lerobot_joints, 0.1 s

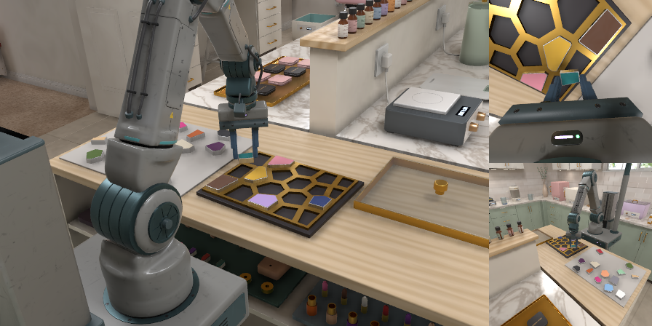R joints 1 21 16 116 -8 43 -17, 486 95 59, 0 0 -100, -61 79 0, 36. Torso joints 479. Camera -381 -544 609, 71 53 -47, 57 -82 -5
{"j1.pos": 1.0, "j2.pos": 21.3, "j3.pos": 16.1, "j4.pos": 116.3, "j5.pos": -8.4, "j6.pos": 43.4, "j7.pos": -17.3, "grip.pos": 33, "t1.pos": 478.9}

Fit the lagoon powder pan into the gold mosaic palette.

{"j1.pos": 12.0, "j2.pos": 22.1, "j3.pos": 19.7, "j4.pos": 115.3, "j5.pos": -10.4, "j6.pos": 44.1, "j7.pos": -37.1, "grip.pos": 24, "t1.pos": 477.7}
